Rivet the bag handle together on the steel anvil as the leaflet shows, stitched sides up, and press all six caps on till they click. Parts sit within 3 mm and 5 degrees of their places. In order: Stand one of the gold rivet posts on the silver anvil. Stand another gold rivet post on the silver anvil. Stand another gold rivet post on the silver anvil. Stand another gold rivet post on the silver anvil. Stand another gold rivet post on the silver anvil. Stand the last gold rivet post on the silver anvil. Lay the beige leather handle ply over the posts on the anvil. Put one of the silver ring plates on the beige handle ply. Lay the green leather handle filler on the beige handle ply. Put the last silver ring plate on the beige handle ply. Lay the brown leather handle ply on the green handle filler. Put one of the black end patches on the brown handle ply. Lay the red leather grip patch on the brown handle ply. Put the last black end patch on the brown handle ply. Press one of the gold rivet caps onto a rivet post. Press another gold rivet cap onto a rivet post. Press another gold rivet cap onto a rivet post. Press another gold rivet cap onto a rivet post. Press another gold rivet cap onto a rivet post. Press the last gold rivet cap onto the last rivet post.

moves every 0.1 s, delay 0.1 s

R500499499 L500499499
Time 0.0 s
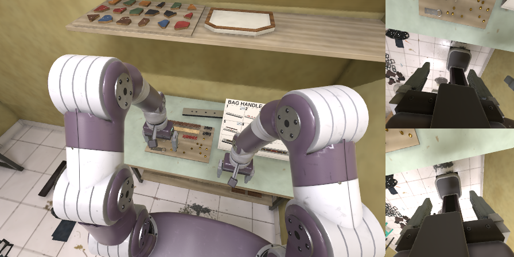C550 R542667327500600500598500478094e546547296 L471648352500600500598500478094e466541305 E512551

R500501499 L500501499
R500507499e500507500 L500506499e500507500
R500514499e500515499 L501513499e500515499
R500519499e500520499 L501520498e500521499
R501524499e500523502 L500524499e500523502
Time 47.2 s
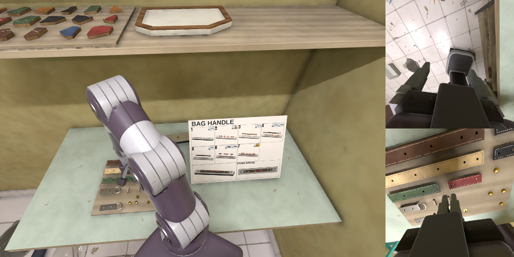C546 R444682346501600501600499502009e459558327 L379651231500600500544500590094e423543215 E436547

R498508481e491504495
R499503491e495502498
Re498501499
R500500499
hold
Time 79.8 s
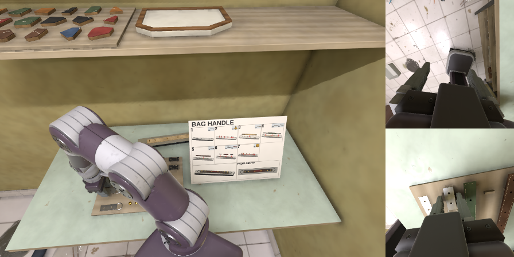C546 R409690339500600500493500600033e440572319 L379652231500600500544500590094e424544214 E436547

hold
hold
R501499499500500500497
hold
R500499500500500500497
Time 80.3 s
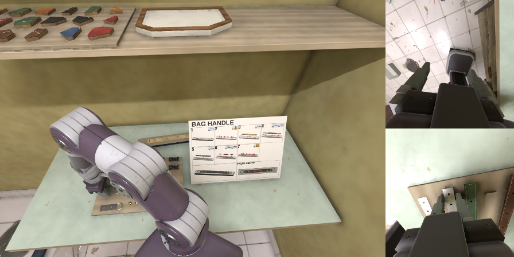C546 R409691339500600500493500600030e439573320 L379652231500600500544500590094e424544214 E436547

hold
R501499500500500501497
hold
R501499499500500500497
hold
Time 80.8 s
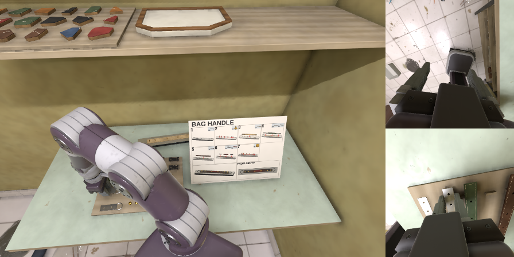C546 R409691339499600500493500600024e439573320 L379652231500600500544500590094e424544214 E436547

R500499500500500500497
hold
hold
hold
R502490500
R503481502500504500500
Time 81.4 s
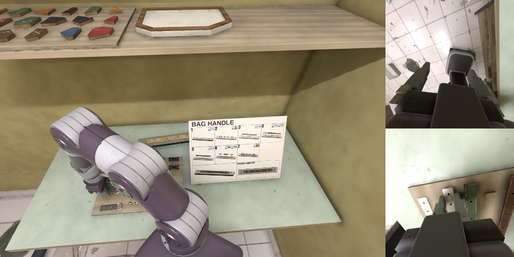C546 R409691339500600500493500600023e439573320 L379652231500600500544500590094e424544214 E436547

R507475511500514500500
R512474519500525500500
R515480525500531500500
R516488527500533499500
R516495528500534499500
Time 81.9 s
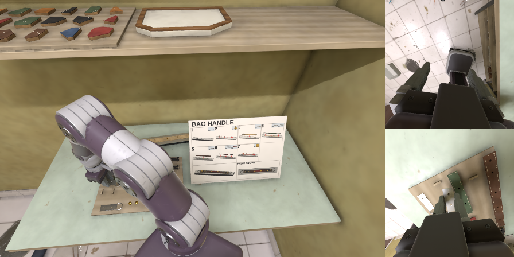C546 R413680346499600500524500597023e446566322 L379652231500600500544500590094e424544214 E436547

R515498527500534500500
R515499526500534500500
R516499527500534500500
R517499527500534500500
R516499527500534499500
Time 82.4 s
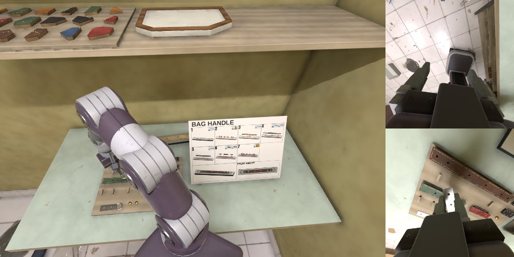C547 R421679361500600500577501563023e452567330 L379652231500600500544500590094e424544214 E436547

R516499527500534499500
R515499526501533500500
R515499526501533500500
R516499526501534500500
R516499526500534500500
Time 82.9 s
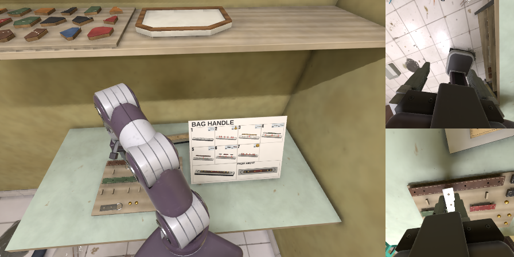C547 R430679376500600500600500499023e458570339 L379652231500600500544500590094e424544214 E436547

R516499526500534500500
R515499526501534499500
R515499527501534499500
R516500527500534500500
R516502526500534500500
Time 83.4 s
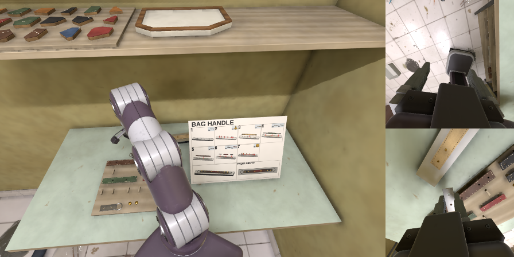C547 R438679389500600500584500445023e462574345 L379652231500600500544500590094e424544214 E436547

R516505526501534500500
R515509525501532500500
R513510523501529500500
R511509519501526500500
R509506514501519500500
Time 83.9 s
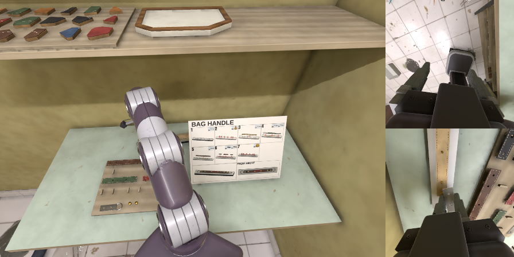C547 R446683403500600500537500407023e466582353 L379652231500600500544500590094e424544214 E436547

R506504509501512500500
R503502504500506500500
hold
R500498499501500500500
hold
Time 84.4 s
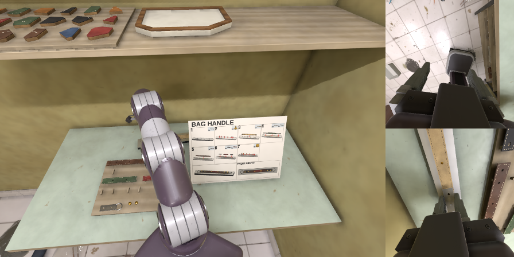C547 R448685408500600500517500401023e468587356 L379652231500600500544500590094e424544214 E436547

hold
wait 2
R500499498
hold
R500498498
hold
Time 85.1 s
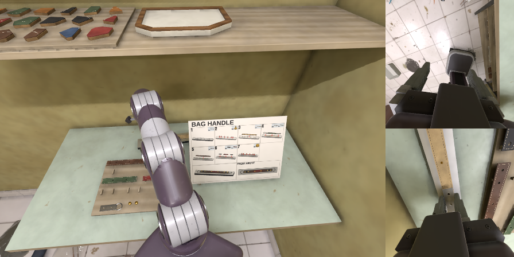C547 R448685408500600501517501401023e468586355 L379652231500600500544500590094e424544214 E436547

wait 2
R501499500
R502500500
R502501500
R501503500
R500503499
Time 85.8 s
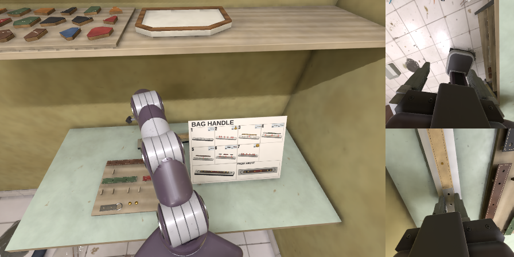C547 R449686408500600501517501401023e468586356 L379652231500600500544500590094e424544214 E436547

R500503499
R500503499500501500500
R501503499
R501503499500500500500
R501504498
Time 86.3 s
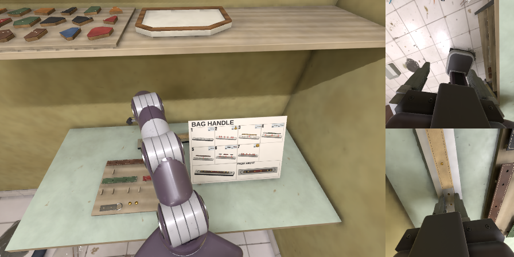C547 R449688408500600500516500401023e468589356 L379652231500600500544500590094e424544214 E436547

R500503498
hold
R500500499
hold
hold
R500499499500500500490
R500499499500500500510
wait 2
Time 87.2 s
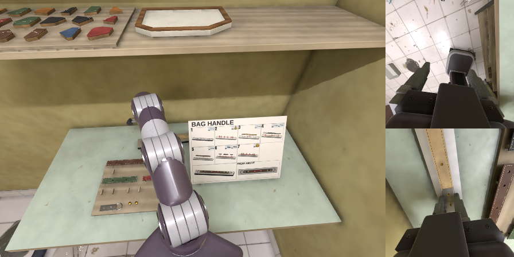C547 R449689408500600500517500401023e468590357 L379652231500600500544500590094e423544214 E436547

hold
hold
hold
R501497498
R500491497
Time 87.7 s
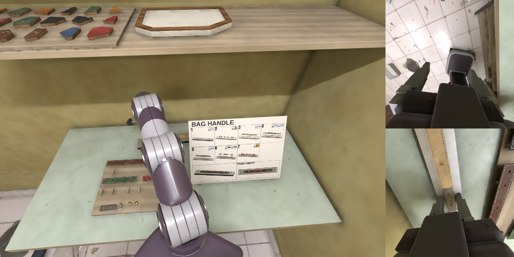C547 R449689408500600500517500401033e468590357 L379652231500600500544500590094e424544214 E436547

R498483495
R492476484500501500500
R486473470
R481480460500502500500
R478490454500502500504
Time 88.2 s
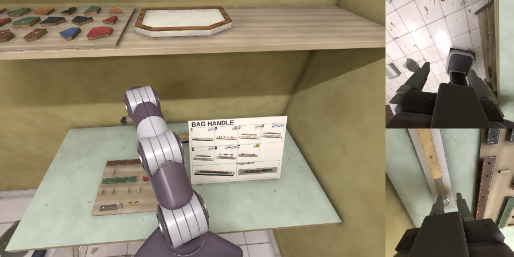C547 R444680400500600501516501401033e466580352 L379652231500600499544501590094e423544214 E436547

R477497452499502500500
R476499451499502500500
R476499450499503500500
R476500450
R477503451499502500500
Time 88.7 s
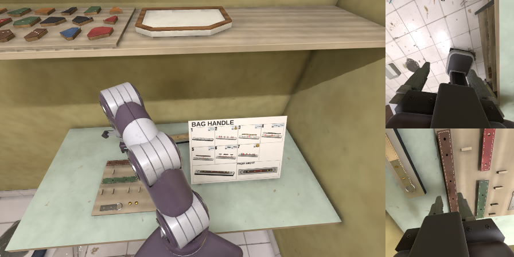C547 R430679373500600501511501401037e457568336 L379652231500600499544501590094e424544214 E436547

R478507453499502500500
R481511459499502500500
R484513467
R489511476499501501500
R493507484500501501500
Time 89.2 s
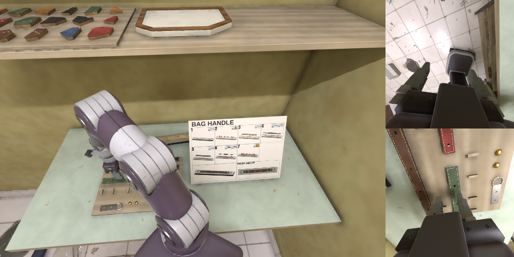C546 R421684355500600500509500400037e450568328 L379652231500600500544500590094e424544214 E436547

R497503492
hold
hold
hold
hold
hold
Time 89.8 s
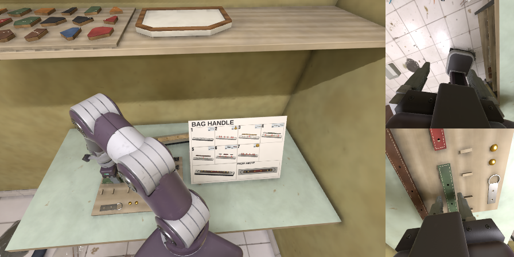C547 R419685352500600501508501400037e448569327 L379652231500600500544500590094e424544214 E436547

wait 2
R501504500
R500508499
R500510499
R501509499
R501507499
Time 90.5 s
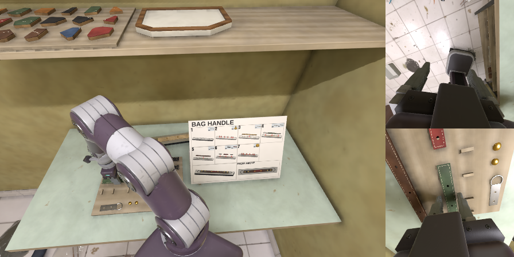C547 R419688352500600500508500400037e447571327 L379652231500600500544500590094e424544214 E436547

R500504500
R500502500500500500500
hold
hold
R501499499500500500497
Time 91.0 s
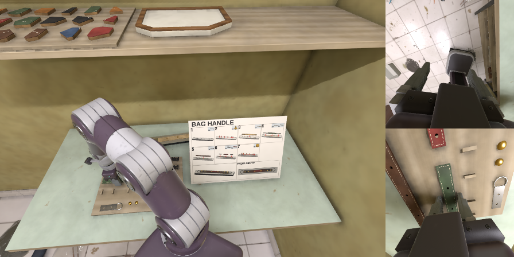C547 R419691352500600500508500400037e446573328 L379652231500600500544500590094e424544214 E436547

hold
R501499499500500500497
hold
R501499500500500500497
hold
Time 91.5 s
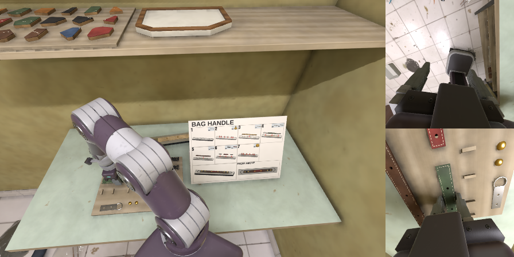C547 R419691352500600500508500400028e446573328 L379652231500600500544500590094e424544214 E436547

R500499499500500500497
R500499499
R501499499500500500497
hold
R501499500
hold
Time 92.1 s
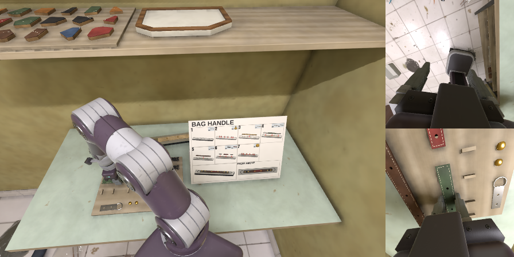C547 R419691352500600500508500400027e446573328 L379652231500600500544500590094e424544214 E436547

hold
R501490500
R504480503
R514472513
R524471525500499500500
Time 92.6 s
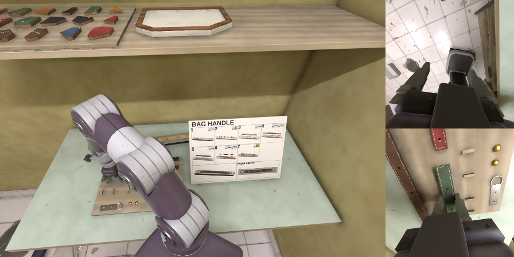C546 R420685353500600500508500400027e448570328 L379652231500600500544500590094e424544214 E436547

R532480535500498500500
R537491542500498500500
R538498544500498500500
R539500543500498500500
R539500542501498499500
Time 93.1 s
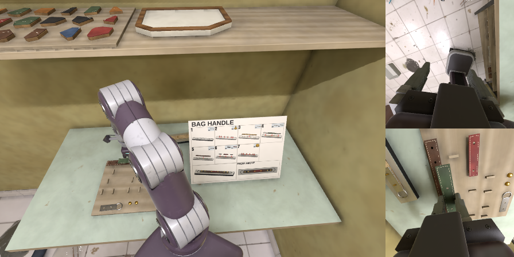C547 R438679373499600499511500401027e460566336 L379652231500600500544500590094e424544214 E436547

R539499543501498499500
R539499543501498500500
R540500544501498500500
R539502543501498499500
R538506541501498499500
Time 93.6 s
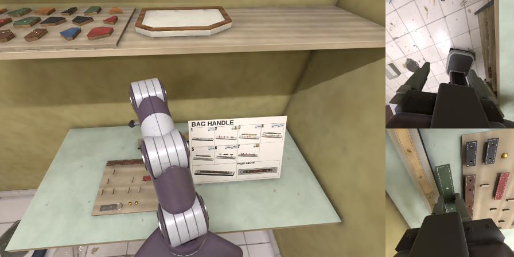C547 R458679395499600499514500401027e473571348 L379652231500600500544500590094e423544214 E436547

R533511536501498500500
R528513531501498500500
R520512522
R513508513
R507503506
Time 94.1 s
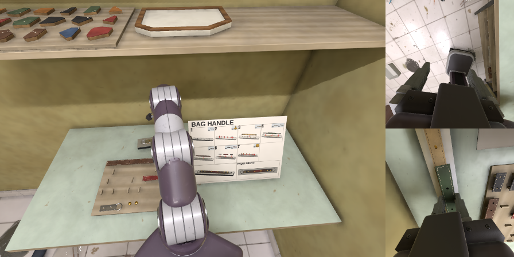C547 R473685411499600499517499401027e481583358 L379652231500600500544500590094e423544214 E436547

hold
hold
hold
hold
R503500500
R505500500501500499500
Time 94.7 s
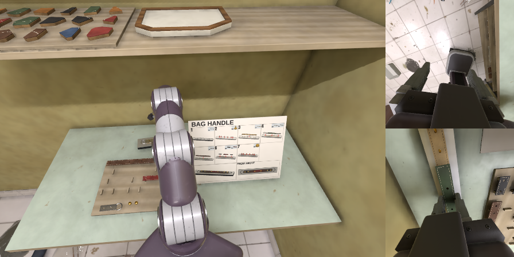C547 R474685413500600500517500401027e482585359 L379652231500600500544500590094e423544214 E436547

R505501500
R503501499
R502502499
R501503499
R500504499
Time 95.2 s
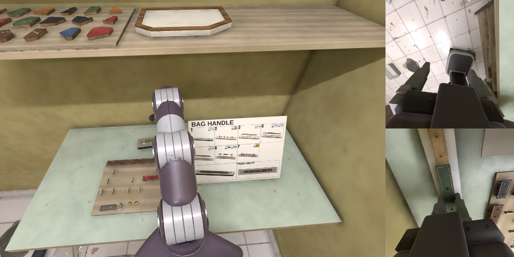C547 R476687413501600501517501402027e483585359 L379652231500600500544500590094e423544214 E436547

R500503498
R500503498
R500503499
R500503499
hold
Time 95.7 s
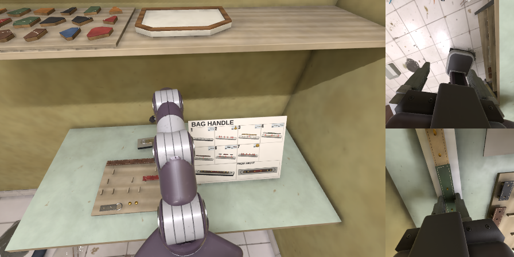C547 R476689413501600501517500402027e483587360 L379652231500600500544500590094e423544214 E436547

hold
hold
R501500499500500500510
hold
hold
R500498499
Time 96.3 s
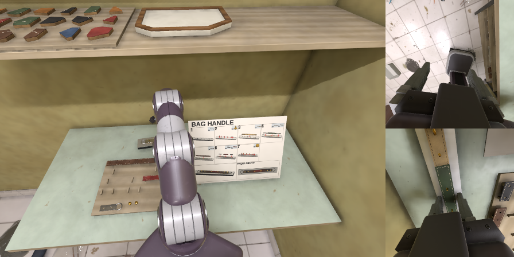C547 R476690413501600500517500402037e483588360 L379652231500600500544500590094e423544214 E436547

R500497498
R499490498
R498482495
R491476484
R483473472
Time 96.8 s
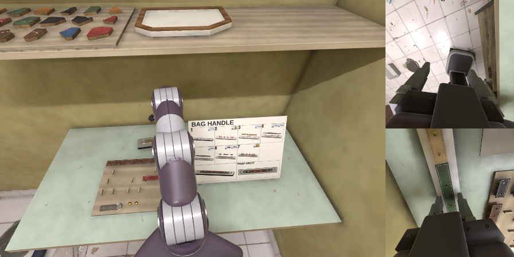C547 R475685411501600501517501401037e483585358 L379652231500600500544501590094e423544214 E436547

R476481462499501500500
R472490456499501500496
R471497454499501500500
R471499454
R471500453499501500500e480483481 Le500501500
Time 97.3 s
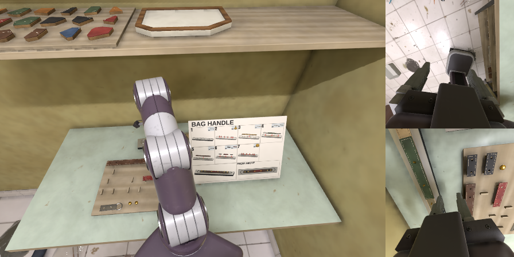C547 R461679391501600501516501401033e476570348 L379652231500600499544501590094e423544214 E436547

R471499452
R471499453499501501500
R471500453499502501500
R471499453
R471499454499501500500
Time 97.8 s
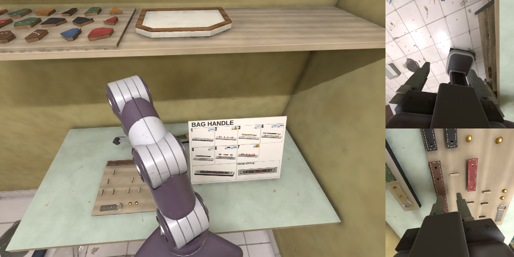C547 R445679368500600501514501401033e465563337 L379652231500600499544501590094e424545214 E436547

R471499454
R471500453
R471500453499501501500
R471500454
R471503454499501500500
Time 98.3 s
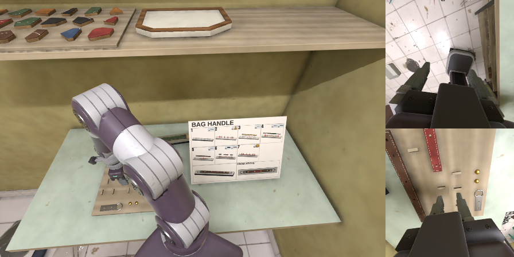C546 R429679344500600501512501401033e455560323 L379652231500600500544501590094e424545214 E436547

R472507456499501500500
R476511461
R481513468499501501500
R486511477
R491508485
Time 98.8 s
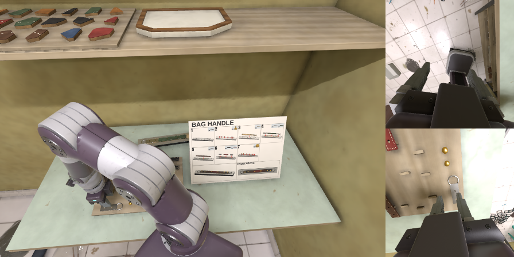C546 R415685324500600501511501401033e443564310 L379652231500600500544500590094e424545214 E436547

R496503492
hold
hold
R501500500
hold
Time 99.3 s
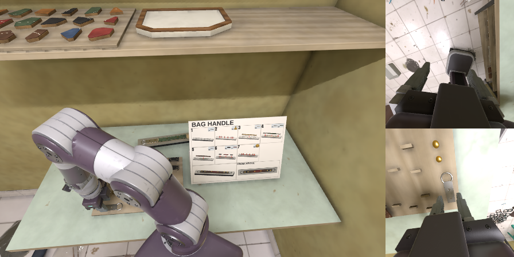C546 R414686322500600500511500401033e442565309 L379652231500600500544500590094e424545214 E436547

hold
R500503500
R499508499
R499512499
R499514500
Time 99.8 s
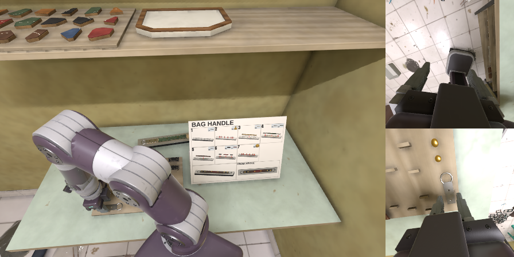C546 R414688322500600500510500401033e441567310 L379652231500600500544500590094e424545214 E436547

R501511500
R501505500
R501501500
hold
hold
R501500500
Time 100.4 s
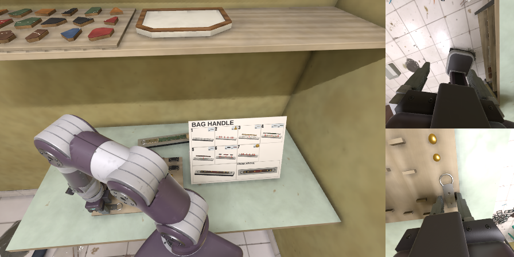C546 R414692322500600500511500401033e439571311 L379652231500600500544500590094e424545214 E436547

R501501500
R501502499
R500502499
R500502500
R501499500
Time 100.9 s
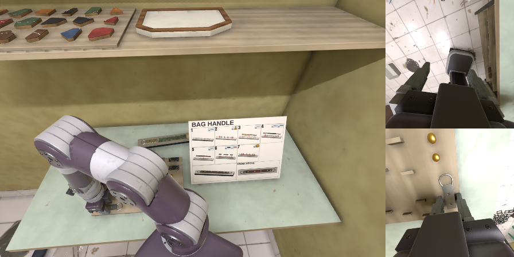C546 R413693322500600500510500401033e438571311 L379652231500600500544500590094e424545214 E436547

hold
hold
hold
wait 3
R500499500500500500497
hold
